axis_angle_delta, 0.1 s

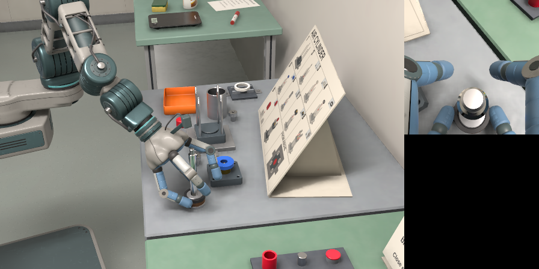R 433 -557 51, 48 -51 -71, -86 -12 -50, 68, tips 0 -43 158, 42 0 157, 0 45 158, -44 0 158. Base. Camera 98 -1490 767, 30 81 -51, 93 -37 -4

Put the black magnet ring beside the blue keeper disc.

position: 0.1 0.1 0.2; gripper: 5.4; thumb: 0.0 0.0 0.0; index: 0.0 0.0 0.0; middle: 0.0 -0.8 -0.2; ring: 0.7 0.0 -0.2
base: 0.0 0.0 0.0
